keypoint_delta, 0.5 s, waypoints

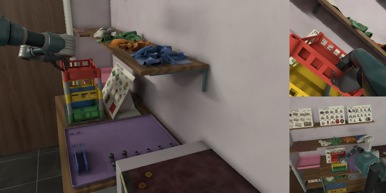R -478 368 1313, 42 87 26, 75 -49 44, 2, tips 16 35 124, 22 54 125, 5 51 125, -12 47 122, -28 61 110. Base. Camera 679, 0 38 92, 100 -1 0

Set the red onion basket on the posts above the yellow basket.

R499478500484512490519488511t499488500i500513500m500515500r500519500l500511500 B500500500
